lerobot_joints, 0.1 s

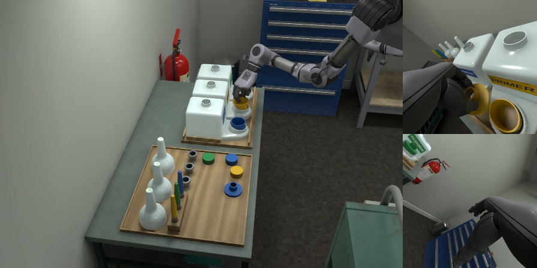R joints -47 32 135 137 30 -135, 309 -300 235, 56 -32 -77, 83 26 49, 96, tips 15 -12 123, 26 105 124, 5 106 125, -16 106 122, -40 102 103. L joints 20 -3 66 -39 -91 97, 502 356 158, 0 0 -100, 9 -100 0, 24, tips 15 -26 124, 22 -66 126, 5 -64 125, -12 -43 56, -28 -40 51. Torso joints 695. Base. Camera -584 1511 1234, 59 -50 -63, -65 -76 -1
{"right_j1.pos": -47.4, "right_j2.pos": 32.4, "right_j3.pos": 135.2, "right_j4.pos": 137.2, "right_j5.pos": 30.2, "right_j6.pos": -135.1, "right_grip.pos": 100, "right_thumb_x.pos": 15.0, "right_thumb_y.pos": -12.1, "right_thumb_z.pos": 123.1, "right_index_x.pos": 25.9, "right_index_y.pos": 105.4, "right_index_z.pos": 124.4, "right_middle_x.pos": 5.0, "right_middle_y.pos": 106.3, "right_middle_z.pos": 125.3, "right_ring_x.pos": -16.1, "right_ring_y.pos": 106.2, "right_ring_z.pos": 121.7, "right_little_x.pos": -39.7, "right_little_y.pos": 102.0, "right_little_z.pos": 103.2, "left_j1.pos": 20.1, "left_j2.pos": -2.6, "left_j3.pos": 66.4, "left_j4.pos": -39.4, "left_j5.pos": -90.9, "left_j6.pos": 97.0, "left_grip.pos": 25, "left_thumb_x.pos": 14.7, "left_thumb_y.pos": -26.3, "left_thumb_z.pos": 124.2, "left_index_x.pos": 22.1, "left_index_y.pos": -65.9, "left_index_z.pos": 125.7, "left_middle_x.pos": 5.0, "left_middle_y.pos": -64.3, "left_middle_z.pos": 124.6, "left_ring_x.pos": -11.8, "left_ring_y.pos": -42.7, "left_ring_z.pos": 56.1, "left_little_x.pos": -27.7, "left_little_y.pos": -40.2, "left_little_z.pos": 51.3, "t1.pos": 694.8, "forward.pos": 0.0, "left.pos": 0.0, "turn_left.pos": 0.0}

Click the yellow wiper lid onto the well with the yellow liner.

{"right_j1.pos": -47.4, "right_j2.pos": 32.6, "right_j3.pos": 135.2, "right_j4.pos": 137.3, "right_j5.pos": 30.3, "right_j6.pos": -135.0, "right_grip.pos": 100, "right_thumb_x.pos": 15.0, "right_thumb_y.pos": -12.0, "right_thumb_z.pos": 123.1, "right_index_x.pos": 25.9, "right_index_y.pos": 105.4, "right_index_z.pos": 124.4, "right_middle_x.pos": 5.0, "right_middle_y.pos": 106.3, "right_middle_z.pos": 125.3, "right_ring_x.pos": -16.1, "right_ring_y.pos": 106.2, "right_ring_z.pos": 121.8, "right_little_x.pos": -39.7, "right_little_y.pos": 102.0, "right_little_z.pos": 103.2, "left_j1.pos": 21.8, "left_j2.pos": -3.9, "left_j3.pos": 63.4, "left_j4.pos": -40.5, "left_j5.pos": -90.0, "left_j6.pos": 98.5, "left_grip.pos": 9, "left_thumb_x.pos": 19.9, "left_thumb_y.pos": -65.1, "left_thumb_z.pos": 106.3, "left_index_x.pos": 20.1, "left_index_y.pos": -42.3, "left_index_z.pos": 116.7, "left_middle_x.pos": 5.0, "left_middle_y.pos": -48.2, "left_middle_z.pos": 117.3, "left_ring_x.pos": -11.6, "left_ring_y.pos": -42.3, "left_ring_z.pos": 56.1, "left_little_x.pos": -27.4, "left_little_y.pos": -39.8, "left_little_z.pos": 51.3, "t1.pos": 694.8, "forward.pos": 0.0, "left.pos": 0.0, "turn_left.pos": 0.0}
